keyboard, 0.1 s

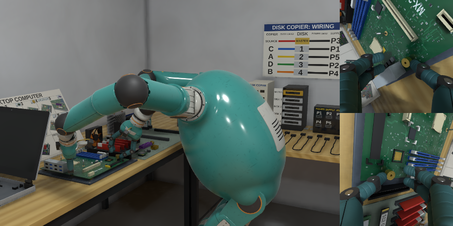R -220 454 1506, -56 82 13, -81 -57 16, 28, tips 0 -25 146, 12 20 147, -12 20 147. L -367 448 1348, -14 77 63, 17 64 -75, 43, tips 0 32 146, 12 -28 146, -12 -28 146. Base. Camera 500, 0 19 98, 100 1 0

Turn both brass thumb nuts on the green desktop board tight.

R> d8 r1 s2 x4 L> d2 s8 x3
